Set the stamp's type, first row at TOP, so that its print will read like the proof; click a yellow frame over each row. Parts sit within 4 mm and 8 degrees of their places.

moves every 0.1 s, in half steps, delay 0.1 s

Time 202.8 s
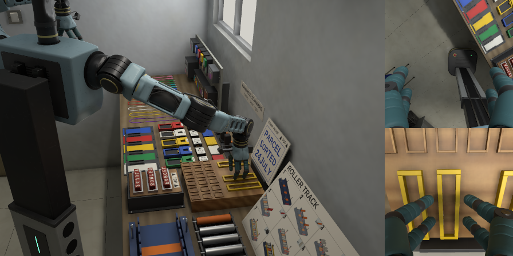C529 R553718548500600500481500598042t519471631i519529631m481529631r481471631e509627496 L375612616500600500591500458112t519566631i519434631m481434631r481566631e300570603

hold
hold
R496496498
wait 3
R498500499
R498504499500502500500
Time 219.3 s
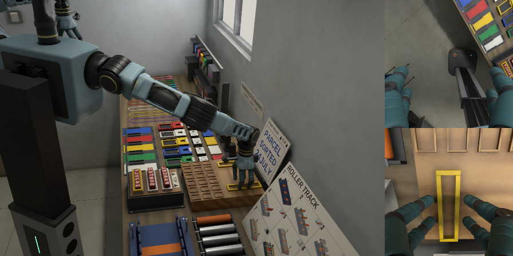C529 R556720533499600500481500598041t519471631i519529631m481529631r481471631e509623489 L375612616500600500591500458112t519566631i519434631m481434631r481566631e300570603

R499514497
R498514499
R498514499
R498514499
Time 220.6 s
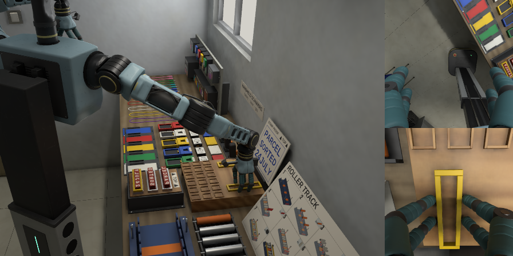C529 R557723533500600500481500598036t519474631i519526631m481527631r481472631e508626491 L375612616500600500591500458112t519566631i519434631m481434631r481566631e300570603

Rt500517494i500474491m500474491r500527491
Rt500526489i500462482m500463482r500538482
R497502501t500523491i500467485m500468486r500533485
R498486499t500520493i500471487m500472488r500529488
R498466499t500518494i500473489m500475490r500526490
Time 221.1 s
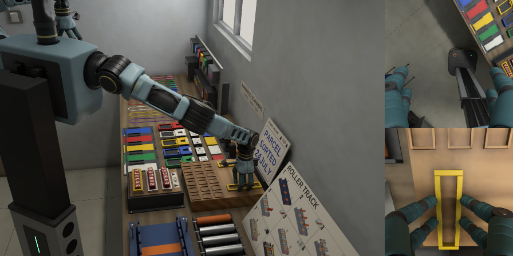C529 R557724533500600500481500598030t519477630i519523630m481523630r481476630e508626492 L375612616500600500591500458112t519566631i519434631m481434631r481566631e300570603

R492438498t500516495i500475490m500476491r500524491
R481420498t500515495i500476491m500478492r500523492
R452426499500494500500i500477491r500522492
R420444499500486500500t500514496i500478492m500479493
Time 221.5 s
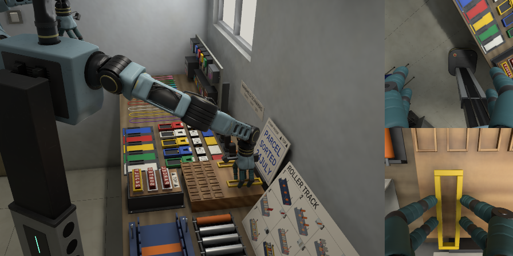C529 R556717533500600500481500598030t519477630i519523630m481523630r481476630e510621488 L375612616500600500591500458112t519566631i519434631m481434631r481566631e300570603

R385466500500464500500r500521493
R360484499502442501500
R345492498501422503500
R339496498501410503500i500479492m500480493
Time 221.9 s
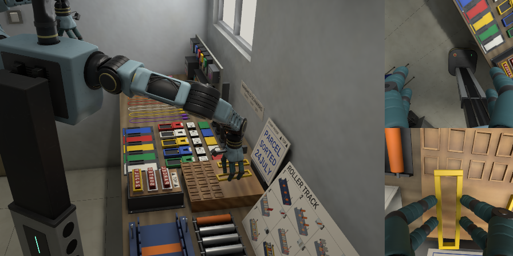C529 R543710533501600500468500595031t519476630i519523630m481523630r481476630e511608482 L375612616500600500591500458112t519566631i519434631m481434631r481566631e300570603

R336498499499406502500r500520493
R338498499499404502500
R335500500499402502500i500479493
R339498502501402503500
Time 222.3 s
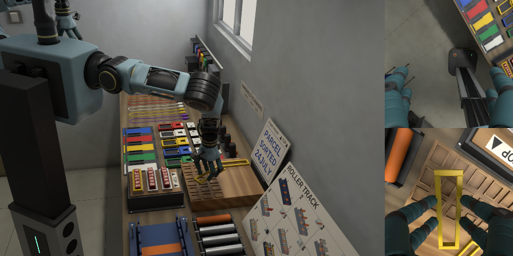C529 R519710533501600500428501570031t519476630i519523630m481523630r481476630e511600480 L375612616500600500591500458112t519566631i519434631m481434631r481566631e300570603

R340498500501402503500
R341498499501404503500
R343498499499408502500
R347498499499416502500
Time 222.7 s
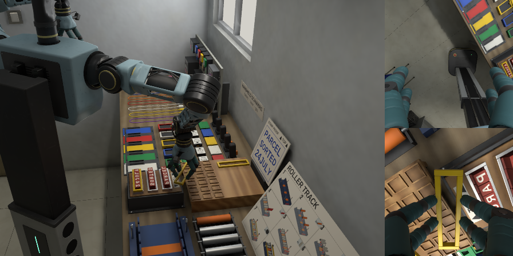C529 R495710533500600500403500525031t519476630i519524630m481523630r481476630e511603480 L375612616500600500591500458112t519566631i519434631m481434631r481566631e300570603

R362498500499434502500
R382502501502456501500
R412508502502476501500t500513496m500481493r500519494
R440514500
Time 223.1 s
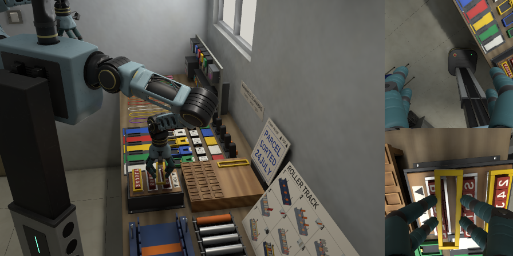C529 R473710533500600499401500486031t519476630i519524630m481523630r481476630e509614480 L375612616500600500591500458112t519566631i519434631m481434631r481566631e300570603

R465512499
hold
hold
hold
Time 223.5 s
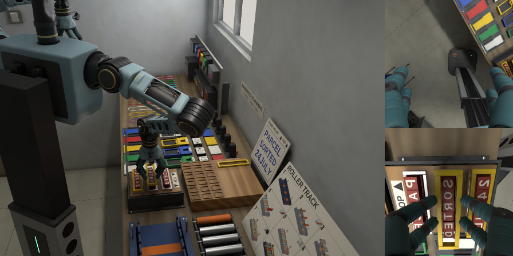C529 R466712534500600500402500482031t519476630i519524630m481523630r481476630e507621480 L375612616500600500591500458112t519566631i519434631m481434631r481566631e300570603

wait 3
R501500498
R501502498
hold
hold
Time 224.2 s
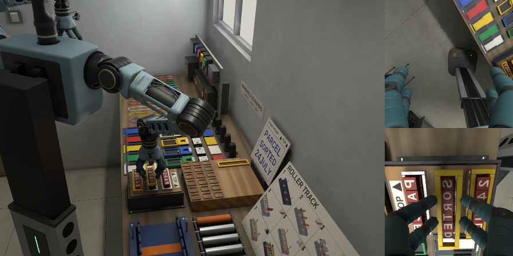C529 R466712533500600500402500482031t519476630i519524630m481523630r481476630e507621480 L375612616500600500591500458112t519566631i519434631m481434631r481566631e300570603

hold
hold
R503500499497498507500
R505502503495498520500
R509504504493498532500
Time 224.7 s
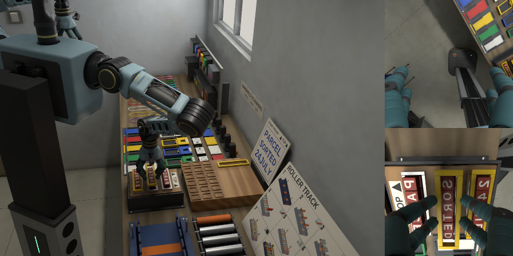C529 R466712533498600499402498482031t519476630i519524630m481523630r481476630e507621480 L375612616500600500591500458112t519566631i519434631m481434631r481566631e300570603

R511506505493498537500
R509506504495500533500
R505506503
R502504501
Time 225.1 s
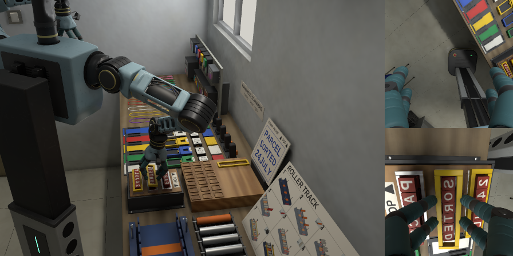C529 R467714534481598495404480481031t519476630i519524630m481523630r481476630e508618481 L375612616500600500591500458112t519566631i519434631m481434631r481566631e300570603

R496504498500500504500
R493504497500500496500
R491508496503500484500
R491510496505500471500e493524505
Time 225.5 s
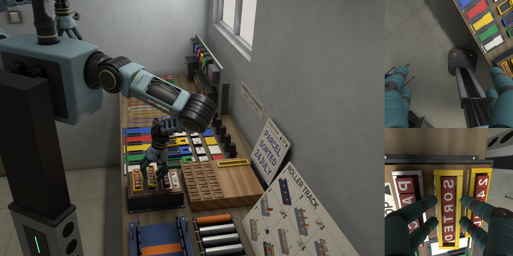C529 R467714534479598495404478481031t519476630i519524630m481523630r481476630e508618481 L375612616500600500591500458112t519566631i519434631m481434631r481566631e300570603

R493512497506500465500
R494514499507500468500
R496514500
R497514501503500488500
